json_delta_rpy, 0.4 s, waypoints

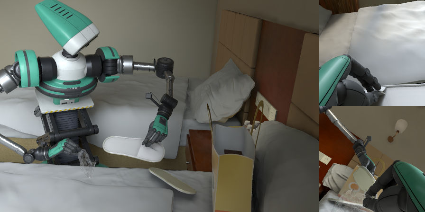R 419 -42 109, 39 82 -41, 21 35 91, 0, tips 15 37 126, 17 50 125, 7 45 63, -10 43 56, -22 42 51. L 606 190 194, -16 -51 -85, -94 35 -3, 0, tips 13 -40 124, 23 -52 126, 6 -54 125, -10 -43 56, -22 -42 51. Camera 1709 -419 819, -81 49 -34, 50 86 5

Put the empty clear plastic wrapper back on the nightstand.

{"right": {"thumb": {"thumb_x": 1.7, "thumb_y": 20.7, "thumb_z": -7.3}, "index": {"index_x": 2.6, "index_y": -17.1, "index_z": -7.2}, "middle": {"middle_x": 0.0, "middle_y": -0.5, "middle_z": 0.4}, "ring": {"ring_x": -0.5, "ring_y": -0.4, "ring_z": 0.2}, "little": {"little_x": 0.6, "little_y": -0.8, "little_z": 0.4}}, "left": {"position": {"x": 13.4, "y": 18.6, "z": 1.8}, "thumb": {"thumb_x": 3.7, "thumb_y": -19.1, "thumb_z": -7.7}, "index": {"index_x": -2.3, "index_y": 10.4, "index_z": -4.1}, "middle": {"middle_x": -0.6, "middle_y": 9.1, "middle_z": -4.5}, "ring": {"ring_x": -0.1, "ring_y": -0.2, "ring_z": -0.3}, "little": {"little_x": 0.4, "little_y": 0.0, "little_z": 0.0}}}
